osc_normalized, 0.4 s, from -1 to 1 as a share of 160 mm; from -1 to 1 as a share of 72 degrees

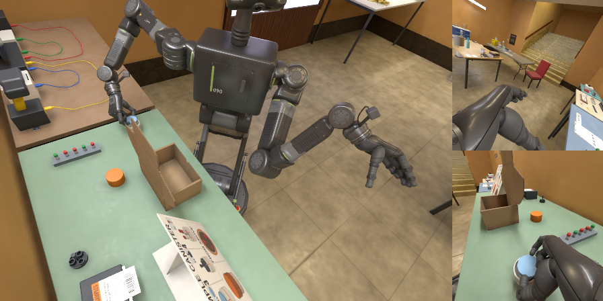R 91 -419 859, -5 57 -82, 100 9 0, 28, tips 17 18 107, 16 77 108, 6 45 63, -10 42 56, -22 42 51. L 388 499 1185, 82 27 -51, 25 -96 -12, 96, tips 15 12 123, 21 -106 124, 4 -106 125, -13 -107 122, -28 -104 102. Base. Camera 817 65 1648, -66 -2 -76, -20 97 14

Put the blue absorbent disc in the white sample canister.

[-0.002, 0.024, -0.064, 0.000, 0.000, 0.000, 0.74, -0.006, 0.000, 0.004, 0.000, 0.000, 0.000, 0.000, 0.000, 0.000, 0.003, 0.007, -0.004, 0.000, 0.000, 0.000, 0.000, 0.000, 0.000, 0.000, 0.000, 0.000, -1.00, 0.000, 0.000, 0.000, 0.000, 0.000, 0.000, 0.000, 0.000, 0.000, 0.000, 0.000, 0.000, 0.000, 0.000, 0.000, 0.000, 0.000, 0.000]
